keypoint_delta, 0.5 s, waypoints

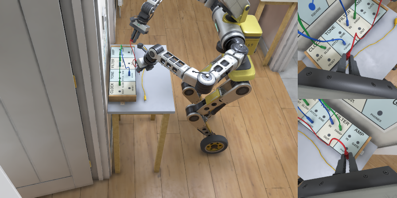R -24 1169 1449, -36 89 -27, -79 -14 60, 10. L 19 1169 1196, -37 89 28, 81 16 57, 10. Base. Camera 1293, 5 76 64, 100 -6 0

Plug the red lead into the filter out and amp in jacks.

R488550501415409442437417437 L506547570417410558440419560 B500500500
